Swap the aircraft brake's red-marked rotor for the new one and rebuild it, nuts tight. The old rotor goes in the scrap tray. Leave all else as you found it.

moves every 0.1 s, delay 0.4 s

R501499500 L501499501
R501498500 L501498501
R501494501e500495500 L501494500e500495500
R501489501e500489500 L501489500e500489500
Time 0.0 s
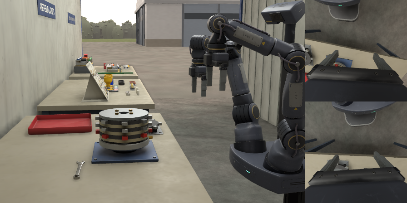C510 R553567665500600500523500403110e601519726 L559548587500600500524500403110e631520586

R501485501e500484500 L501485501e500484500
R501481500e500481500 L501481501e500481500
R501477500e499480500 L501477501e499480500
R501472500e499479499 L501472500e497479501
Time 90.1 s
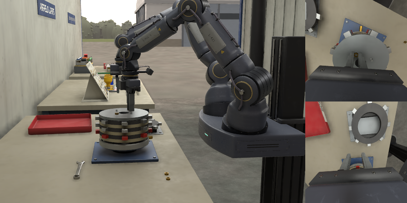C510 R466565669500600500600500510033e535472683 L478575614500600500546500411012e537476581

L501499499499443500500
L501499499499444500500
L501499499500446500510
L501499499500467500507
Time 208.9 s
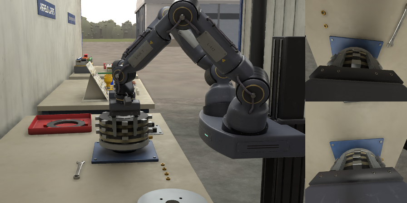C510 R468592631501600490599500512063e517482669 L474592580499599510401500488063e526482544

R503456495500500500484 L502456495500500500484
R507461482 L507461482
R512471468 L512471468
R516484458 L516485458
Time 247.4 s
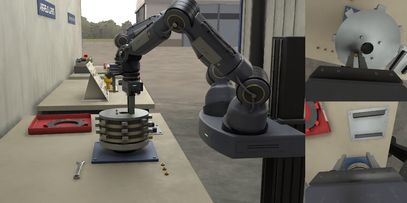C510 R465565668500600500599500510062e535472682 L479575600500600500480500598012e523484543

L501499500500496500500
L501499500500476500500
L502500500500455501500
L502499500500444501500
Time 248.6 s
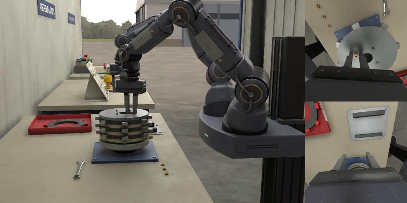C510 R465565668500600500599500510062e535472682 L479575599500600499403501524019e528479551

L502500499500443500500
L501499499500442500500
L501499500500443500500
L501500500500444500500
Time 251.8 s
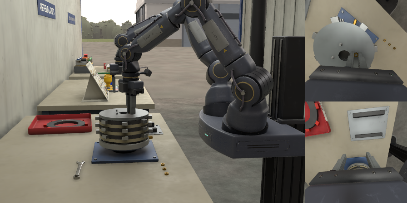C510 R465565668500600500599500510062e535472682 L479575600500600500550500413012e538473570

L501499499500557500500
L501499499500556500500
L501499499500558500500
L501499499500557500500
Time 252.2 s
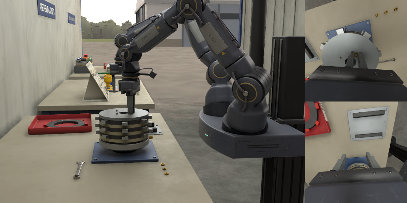C510 R465565668500600500599500510062e535472682 L479575600500600500467500406012e534474563

L501499499500558500500
L501499499500556500500
L501499499500558500500
L501499499500557500500
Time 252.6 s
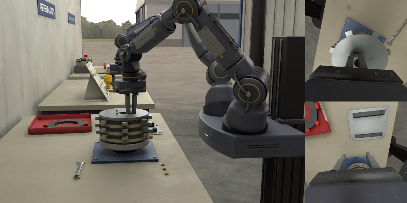C510 R465565668500600500599500510062e535472682 L479575600500600500406500465012e530476555

L501499499500556500500
L501499499500556500500
L501499499500553500510
L501499499500533500507
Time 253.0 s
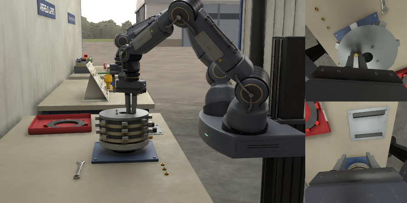C510 R465565668500600500599500510062e535472682 L479575600500600499413500550012e527480549

L501499499500510500500
hold
hold
hold
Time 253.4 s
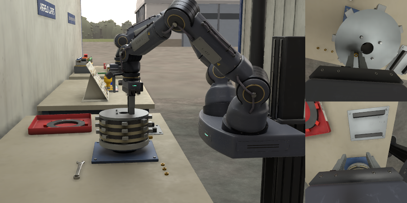C510 R465565668500600500599500510062e535472682 L479575600500600499481500598012e523484543

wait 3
L501500500500476500500
L501500500500452500500
L501499500500443500500
L501499499500442500500
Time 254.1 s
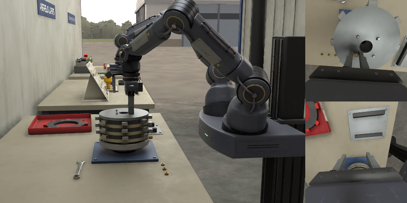C510 R465565668500600500599500510062e535472682 L479575599500600499489501599019e523484543

L501499499500444501500
L501499499500444500500
L501499499500443500500
L501499499500442500500
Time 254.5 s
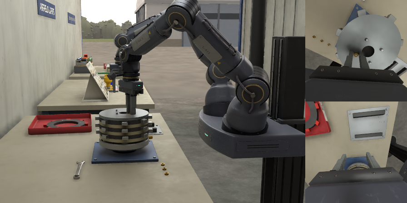C510 R465565668500600500599500510062e535472682 L479576600500600499436501577019e525482547

L502499500500442500500
L501499500500443500500
L501500499500443500500
L501500499500442500500
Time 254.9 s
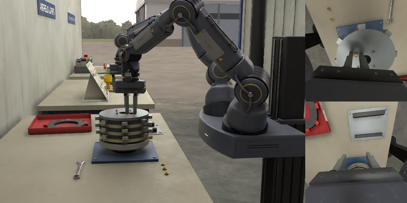C510 R465565668500600500599500510062e535472682 L479576599500600500400500502019e529478553

L501499499500443500500
L501499499500444500500
L502499500500443500500
L502500500500443500500
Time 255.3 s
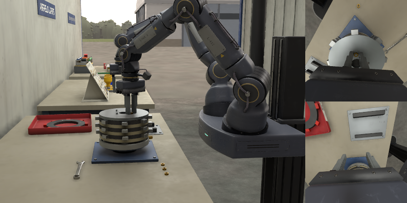C510 R465565668500600500599500510062e535472682 L479575600501600500434500424019e532475559

L501500499500443500500
L501499499500443500500
L501499499500443500500
L501499499500443500500
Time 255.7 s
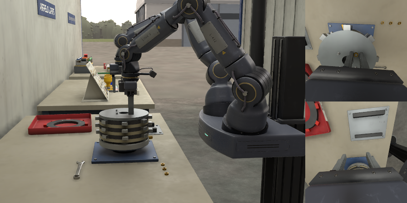C510 R465565668500600500599500510062e535472682 L479575600501600500516500401019e536473566

L501499499500444500500
L501500499500443500500
L501500499500443500500
L501499499500447500490
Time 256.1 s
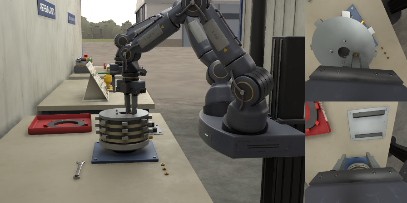C510 R465565668500600500599500510062e535472682 L479575600500600501586500449019e540473575

L501499499500467500500e506505517
hold
hold
L501499499500500501495
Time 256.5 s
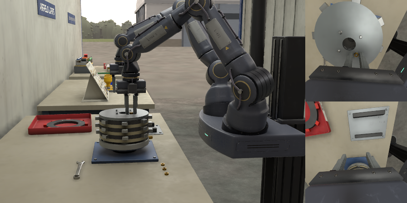C510 R465565668500600500599500510062e535472682 L479575600500600501594500533019e543474584

hold
L501499499500504500500
L501500499500525500504
L501500499500546500500
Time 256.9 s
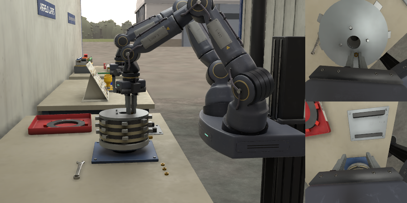C510 R465565668500600500599500510062e535472682 L479575600500600501581500559013e545475588

L501500499500555500500
L501500499500558500500
L501499499500557500500
L501499499500556500500
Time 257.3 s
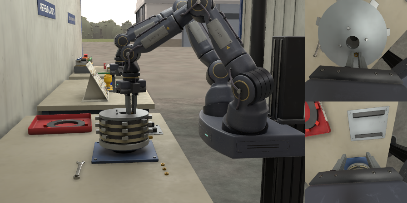C510 R465565668500600500599500510062e535472682 L479575600500600500589500545012e544474586

L501499499500556500500
L501499499500558500500
L501499499500557500500
L501499499500557499500
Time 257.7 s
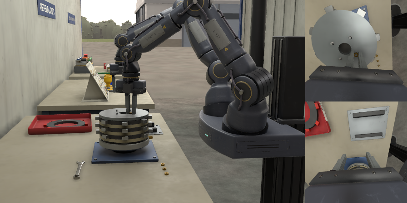C510 R465565668500600500599500510062e535472682 L479575600500600500592500461012e541473577

L501499499500558499500
L501499499501557500500
L501499499501558500500
L501499499500556500500
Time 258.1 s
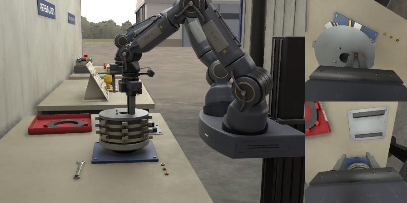C510 R465565668500600500599500510062e535472682 L479576600500600500531500405012e537473569

L501499499500557500500
L501499499500557500500
L501499499500558500500
L501499499500558500500
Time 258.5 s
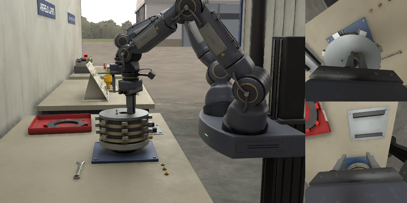C510 R465565668500600500599500510062e535472682 L479576600501600500447500415012e533475561

L501499499500557500500
L501499499500556500500
L501499499501550500500
L501499499501542500500
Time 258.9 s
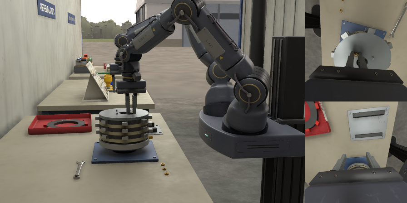C510 R465565668500600500599500510062e535472682 L479576600500600499401500486012e529477554

L501499499500524500500
hold
hold
hold
